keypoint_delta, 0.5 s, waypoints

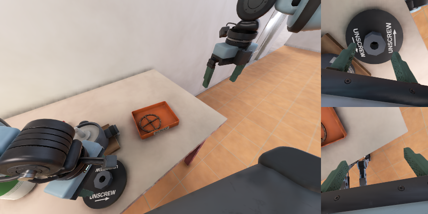R 217 213 340, 0 100 0, 95 0 31, 110. L -193 381 75, 0 100 0, -23 0 -97, 70. Base. Camera 463, 0 72 70, 100 0 0

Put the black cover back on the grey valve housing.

R500500500 L500548500
